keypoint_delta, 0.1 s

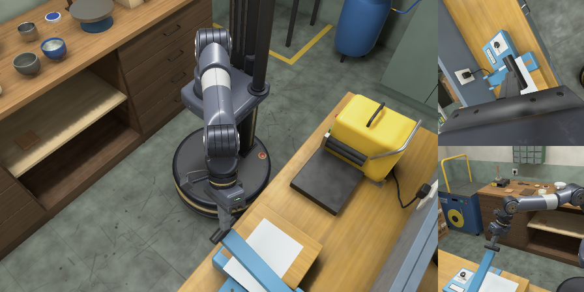R 7 766 325, 3 88 -47, -54 41 73, 0. Camera 1879, -1 81 59, 100 1 0

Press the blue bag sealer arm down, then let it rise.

R488537506498506507493507516
